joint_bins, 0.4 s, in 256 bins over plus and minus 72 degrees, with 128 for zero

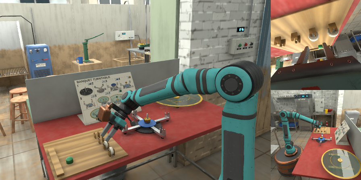R joints -26 -1 116 49 62 -99, 524 398 78, -14 68 -72, -98 -20 0, 47. Camera -443 540 626, 91 -29 -30, -31 -95 -3

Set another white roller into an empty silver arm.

128 129 129 129 127 126 108
